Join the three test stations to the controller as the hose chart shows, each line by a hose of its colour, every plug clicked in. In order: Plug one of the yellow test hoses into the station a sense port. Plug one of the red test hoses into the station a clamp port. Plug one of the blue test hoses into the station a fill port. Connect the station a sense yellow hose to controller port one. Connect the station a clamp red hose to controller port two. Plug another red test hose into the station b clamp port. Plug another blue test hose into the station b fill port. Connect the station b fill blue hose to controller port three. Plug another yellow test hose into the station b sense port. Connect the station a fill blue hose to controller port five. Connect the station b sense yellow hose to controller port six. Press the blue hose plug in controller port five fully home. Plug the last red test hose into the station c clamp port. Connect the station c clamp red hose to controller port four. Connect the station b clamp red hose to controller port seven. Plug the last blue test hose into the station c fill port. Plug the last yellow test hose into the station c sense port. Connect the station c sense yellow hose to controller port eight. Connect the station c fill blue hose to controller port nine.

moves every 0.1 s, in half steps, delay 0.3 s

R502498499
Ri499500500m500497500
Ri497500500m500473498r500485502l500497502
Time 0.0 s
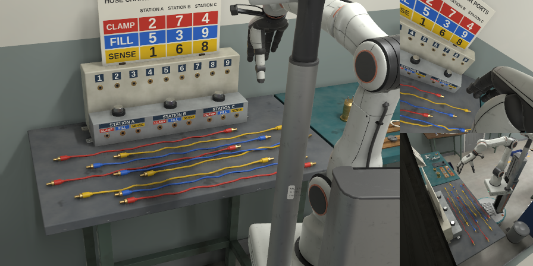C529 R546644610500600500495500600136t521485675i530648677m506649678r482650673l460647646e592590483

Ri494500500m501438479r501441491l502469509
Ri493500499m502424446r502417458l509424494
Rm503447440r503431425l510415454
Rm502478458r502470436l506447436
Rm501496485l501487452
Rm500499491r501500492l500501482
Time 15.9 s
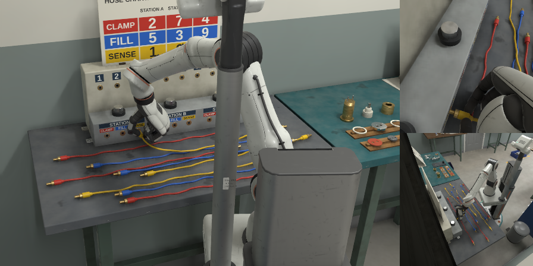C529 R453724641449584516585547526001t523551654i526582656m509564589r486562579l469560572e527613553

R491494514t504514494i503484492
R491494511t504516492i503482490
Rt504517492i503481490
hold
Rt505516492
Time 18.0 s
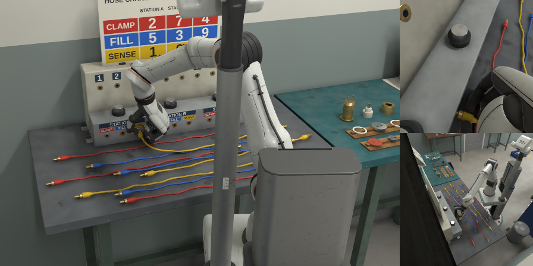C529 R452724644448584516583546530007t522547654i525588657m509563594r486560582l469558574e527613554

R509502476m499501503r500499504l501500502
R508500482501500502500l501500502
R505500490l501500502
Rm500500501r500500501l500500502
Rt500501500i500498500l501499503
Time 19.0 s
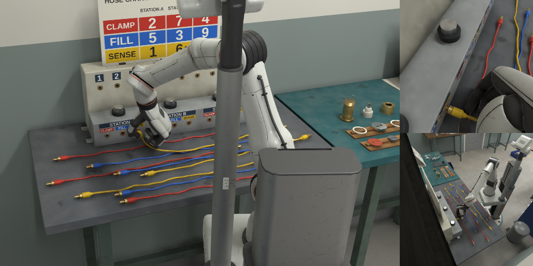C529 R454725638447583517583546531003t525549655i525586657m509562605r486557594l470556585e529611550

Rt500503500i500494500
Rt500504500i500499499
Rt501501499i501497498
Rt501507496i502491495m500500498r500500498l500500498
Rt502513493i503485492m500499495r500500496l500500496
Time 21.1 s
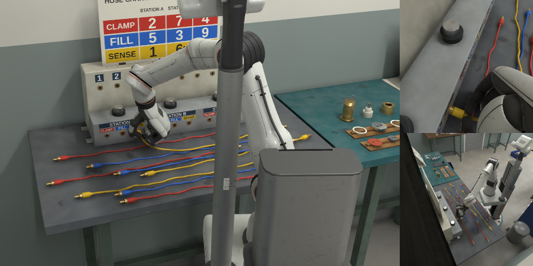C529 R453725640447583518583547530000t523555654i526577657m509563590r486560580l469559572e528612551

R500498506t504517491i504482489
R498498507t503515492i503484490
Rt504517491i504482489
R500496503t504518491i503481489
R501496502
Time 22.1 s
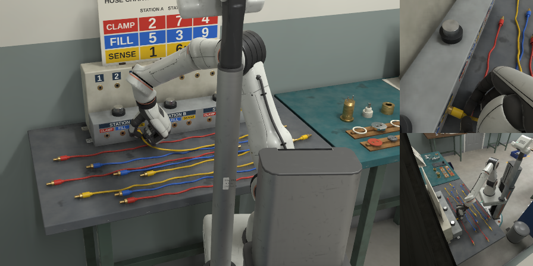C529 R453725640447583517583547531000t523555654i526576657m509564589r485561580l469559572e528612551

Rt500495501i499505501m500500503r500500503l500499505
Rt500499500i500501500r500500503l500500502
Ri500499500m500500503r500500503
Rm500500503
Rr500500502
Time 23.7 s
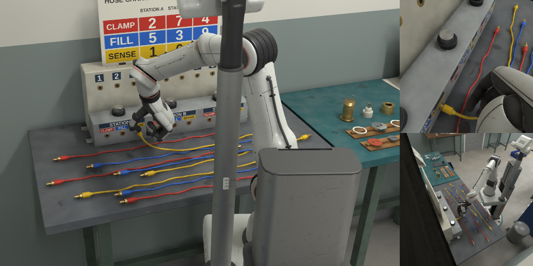C529 R456716633447584513581544539009t525545655i525589657m509561605r486557594l469556584e535608544

R464456468508466493500
R457468469508464493500
R448480471508464493500
R442494471509464495500
R440498470510464496500
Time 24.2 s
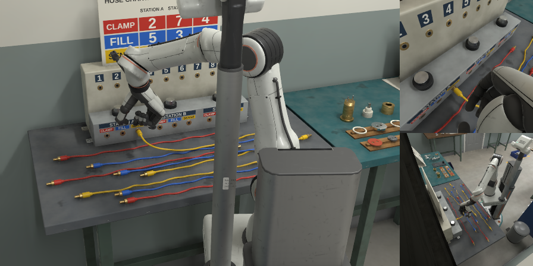C529 R447703624453588502567534566011t524543655i525590657m509561605r486557594l469556584e537606539

R440498470510464496500
R440498470509466498500
R441498472509466498500
R441498472510464499500
R442504473510464499500
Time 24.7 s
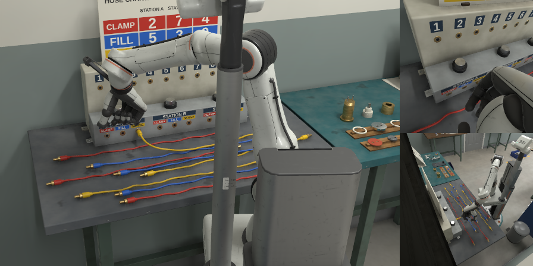C529 R431701616460591494542524588011t524543655i525590657m509561605r486557594l469556584e533607539

R445510479511464501500
R450526491511464501500
R459540504510466502500
R464552510510466505500
R465554512510464505500
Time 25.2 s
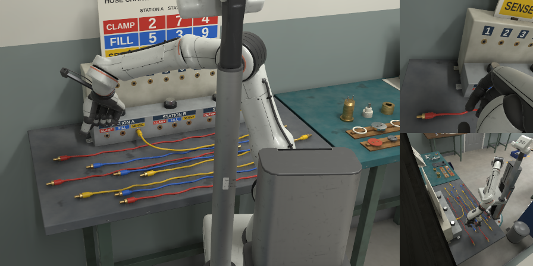C529 R415703609466593490511514598011t524543655i525590657m509561605r486557594l469556584e527609539

R465554512511464506500
R467550513511468506500
R475542511510474505500
R483528507507482505500
R491512505504490505500
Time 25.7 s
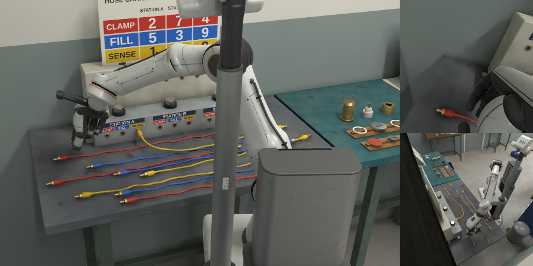C529 R403716610469594488477505597011t524543655i525590657m509561605r486557594l469556584e520613544

hold
hold
hold
hold
hold
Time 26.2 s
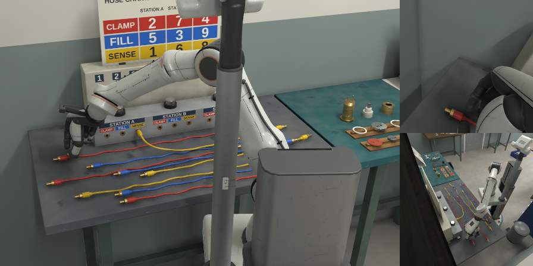C529 R399723612469594487462500592011t524543655i525590657m509561605r486557594l469556584e516616547

R491508505t500502499i500498499
R484520512t500505498i500496498m500500498r500501498l501500498
R482528513t500502500i500499500m499500500r499500500l501500500
R488526511t501504499i501496499m500500498r500500498l500500499
R494522505t501508498i502492497m500500496r500500496l500501497
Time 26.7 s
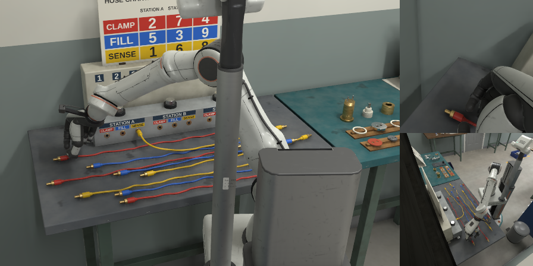C529 R397724613468594488462500593010t525544654i525589656m509561605r486557594l469556584e515616548

R498518501t500500501i500499501m500501501r500500501l500500501
R502514499t499498501i499501501r500500502
R502512499t499500500i500499500m500500501r500501500l501500501
R502510499t500504499i500496499m500500496r500500496l501501497
R502508499t500501501i500500501m500500501r500500501l500500501
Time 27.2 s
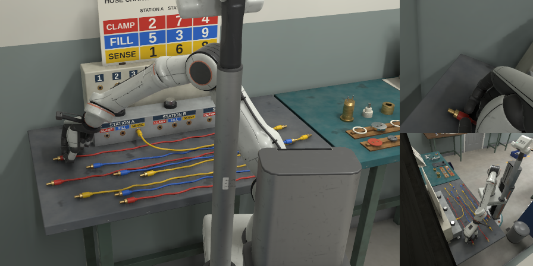C529 R394731615468594487462500593002t525549653i526584656m509562603r486557592l470556583e510620551

Rt500502500i500499500m500500502r500500501l500499501
Rt500504499i500497498m500500498r500501498l500500498
Rt501509497i502491496m500500495r500500496
R503506500t501514494i502486493r500500496l501501496
Rt501515494i502486493m500500496r500500496l501501497
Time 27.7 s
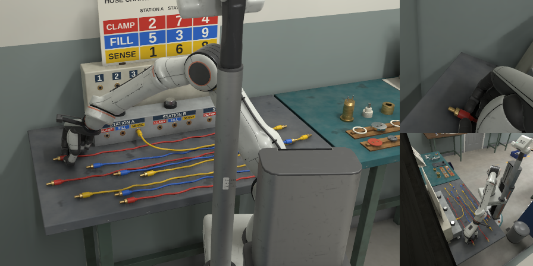C529 R394733615468594487462499593001t525550653i526584656m509562604r486557592l470555584e510621551

Rt501515494m500500496r500501496l501501497
Rm500500496r500501496l501501497
Ri503486493m500500496r499501496l500501497
Rm500500496r499501496l500501497
R503502500
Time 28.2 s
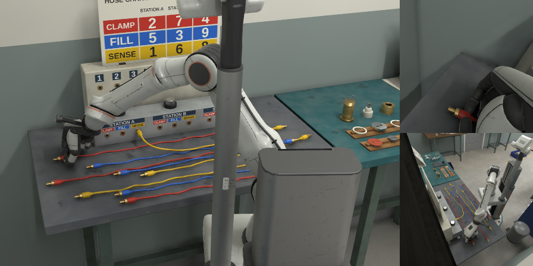C529 R394733615468594487462500593000t525552652i526582655m509562596r486558586l470557577e509621551

R503498500m500501497r500501497l500501498
R503488500
R504472502t502515494m500502498r500502498
R514458498500502500500
R536454490499504498500
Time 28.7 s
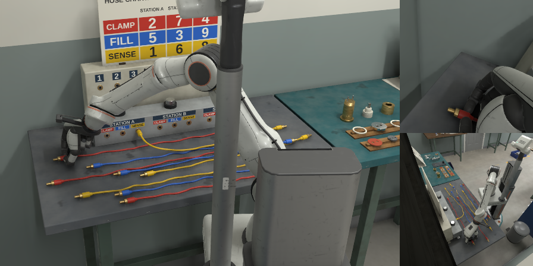C529 R394733615468594487462500593000t524552653i527582655m509562591r486559581l469559573e510621551

R558462481496510498500
R577472478496516498500
R578482480493522498500
R563488487492528497500
R546494495489532496500
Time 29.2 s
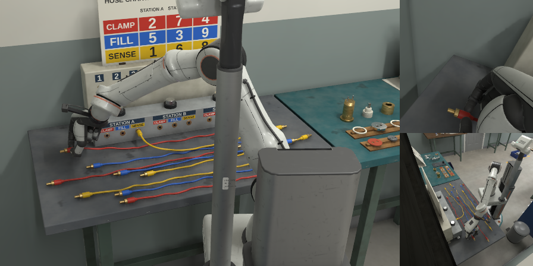C529 R403723613468594488468501595000t524552653i527582655m509564589r486561579l469559573e517615547

R538496498488534495500
R538496501489536496500
R537494500489536496500
R537494500489536499500
R537494500487536501500
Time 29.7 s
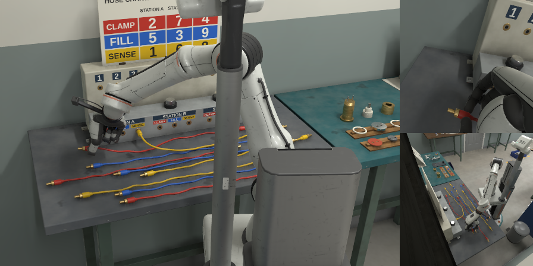C529 R418721611466593489495510599000t524552653i527582655m509564589r486561579l469559573e526610542

R535496501489536499500
R531496502490536501500
R523498502489536502500
R517502504489536502500
R510506505490536504500
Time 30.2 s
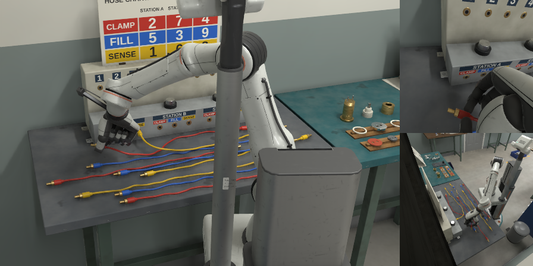C529 R427720611462592492529520594000t524552653i527582655m509564589r486561579l469559573e528609540

R508508503490536504500
R508504503491536505500
R510504505492536507500
R510504505492534507500
R510506505491534508500
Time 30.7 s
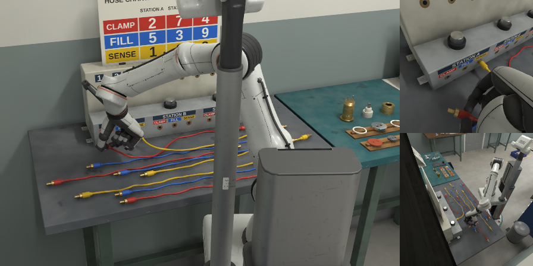C529 R430721613456590498558530576000t524552653i527582655m509564589r486561579l469559573e526610541

R510504505491536508500
R510504505494536508500
R508506503494534508500
R507506505495534510500
R503506513497528508500
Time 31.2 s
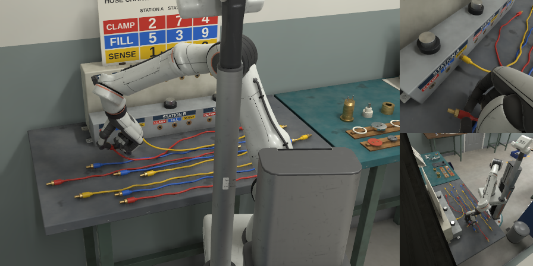C529 R432722615451587507577540550000t524552653i527582655m509564589r486561579l469559573e523612543

R497506527498518504500t504515494l500500499
R494506532498508501500
R492506531
R494502521
hold
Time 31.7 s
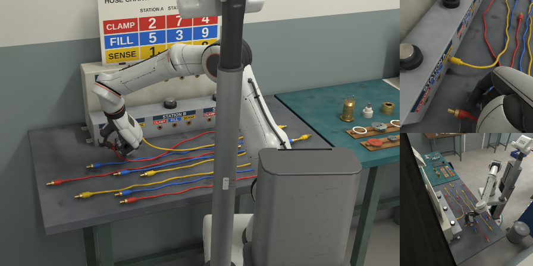C529 R432724620448584517584546529000t524552653i527582655m509564589r486561579l469559572e520614546

hold
R503498497
hold
R497498505497504500500
R492496518493508498500
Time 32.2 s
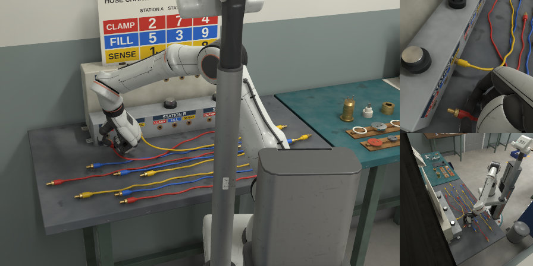C529 R431725623448584517584546529000t524552653i527582655m509564589r486561579l468559572e518615549

R489496523492508499500
R492496521494506500500
R498496515
R498498513
R498498510
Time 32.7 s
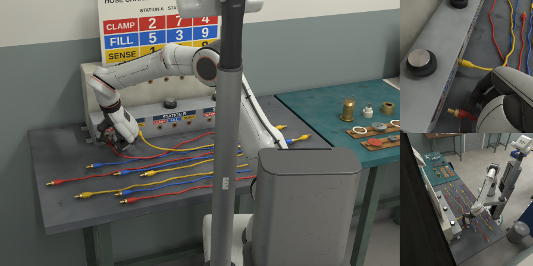C529 R429724627450585516586546523000t524552653i527582655m509564589r486561579l468559572e515618552

R498498510
hold
hold
R502498499
hold
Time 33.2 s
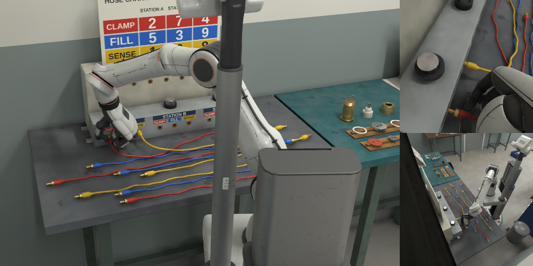C529 R427724630450585516586546522000t524552653i527582655m509564589r486561579l468559572e513620554

hold
hold
R498498507504492502500t505516493i502485492
R495496515508484503500t505517492i502484491
R493494519505488503500
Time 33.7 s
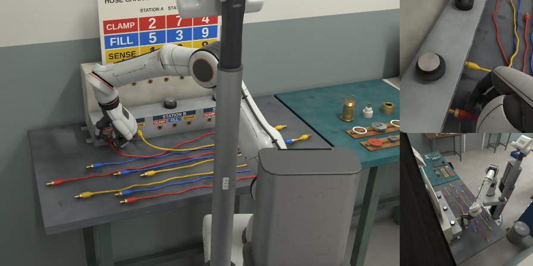C529 R427724630450585516586546522000t524552653i527582655m509564589r486561579l468559572e513620554

R492494521503494500500
R489494521
R487494522501498502500t502516492
R487494522
hold
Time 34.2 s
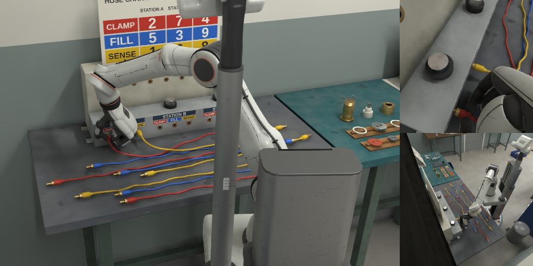C529 R426724633448584515584546530000t524553653i526582655m509564589r486561579l468559572e513620554

hold
hold
R501496502
R509498492
R509498492
R506498495
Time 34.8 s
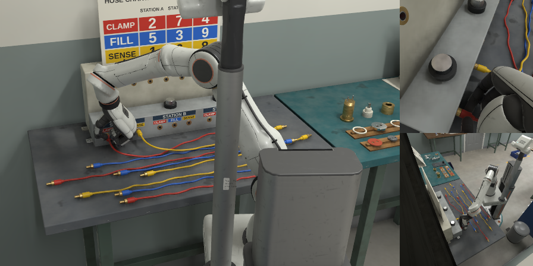C529 R426724634448584515583547530000t522554652i526583655m509564589r486561579l468559572e512621555

R503498500
R498496504
R498496504
hold
R501498502
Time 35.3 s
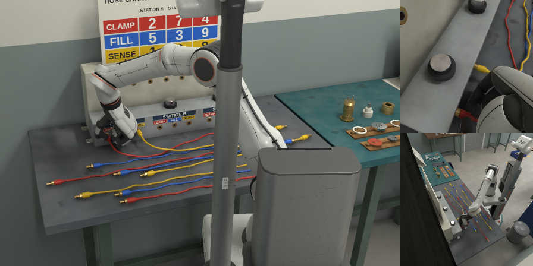C529 R426724634447584515583547531000t523553653i526583655m509564589r486561579l468559572e513620555

R504498499t502512495i502487494
Rt501504498i501495498
Rt500499500i500501500
R502498499
Rt500499500i500502500
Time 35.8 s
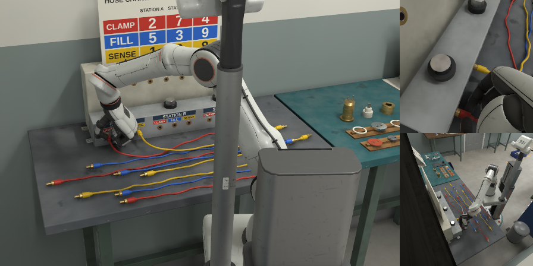C529 R426724634447584515583547531000t523553653i526583656m509564589r486561579l468559572e513620555

Rt500498499i500502499
hold
Rt500498500
Rt501498501i500500501m500499505r500499502l501498503
Rt501497501i499501501m500499508r500499505l501498505
Rt501498501m500499508r500496507l501498508
Rt501498501m500500508r500498508l501498507
Rm500500503r500500506l500499503
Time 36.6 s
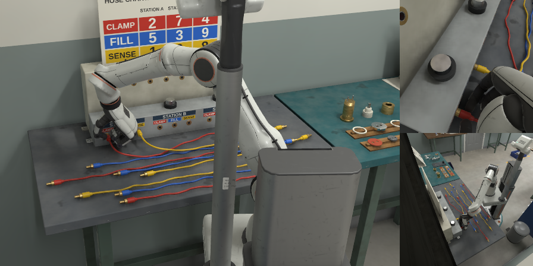C529 R426724634447584515583547531005t523548653i525586656m509563592r486560581l469558574e513620555

R503496497m499500503r500500506l500500502
R511488491m499500503r500500503l501500502
R518478484t500499500i500501500r500500503
R526472478502494499500m500500503r500500502l501500502
R529472472502488496500m500500503l500500502
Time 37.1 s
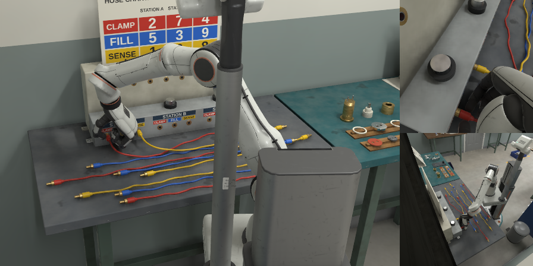C529 R426724633447584515583547531008t524546654i525588656m509562601r486557592l469556581e513620554

R525482470503478495500i500499500
R518494471503470492500
R516502473505466490500
R516500473508466491500
R518500471508466491500
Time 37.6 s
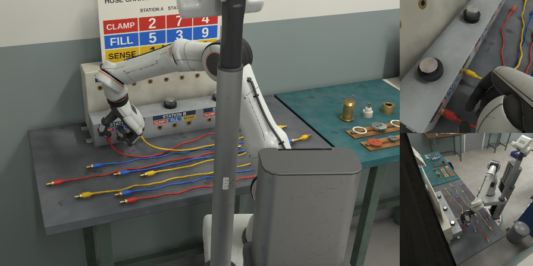C529 R433719627448585510580544542009t524545654i525589656m509562605r486557594l469556584e521614549

R516500470506466492500i500501500
R516500473508464493500
R516500473508464493500
R516500470509466492500
R516502470510466494500t500499500
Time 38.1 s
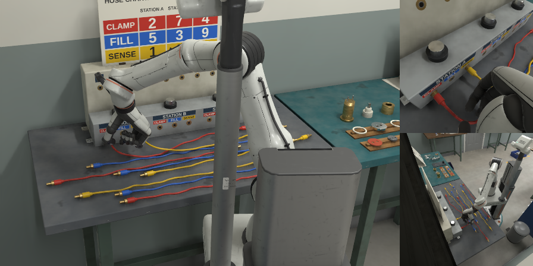C529 R437720619454589499564534569009t524545654i525589656m509562605r486557594l469556584e527610544

R516502470510464496500
R518500471510466496500
R518500471510466496500
R516502470509466498500
R518502471510466499500
